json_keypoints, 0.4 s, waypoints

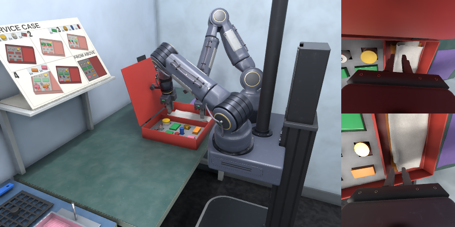R 291 -163 74, 0 -28 -96, 1 -96 28, 20. L 486 -163 74, 1 -28 -96, 1 -96 28, 20. Base. Camera -101 1014 657, 41 -81 -42, -90 -44 -3
{"right": {"points": [290.4, -128.9, 189.0, 290.4, -143.9, 68.3, 290.9, -181.8, 79.5]}, "left": {"points": [485.2, -129.6, 189.6, 486.1, -182.0, 79.8, 485.9, -143.4, 68.7]}, "base": [0.0, 0.0, 0.000]}

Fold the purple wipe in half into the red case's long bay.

{"right": {"points": [287.9, -134.8, 237.9, 287.9, -141.0, 116.5, 288.2, -179.7, 124.9]}, "left": {"points": [481.9, -136.2, 238.7, 482.6, -180.2, 125.2, 482.4, -140.9, 117.1]}, "base": [0.0, -0.2, 0.000]}
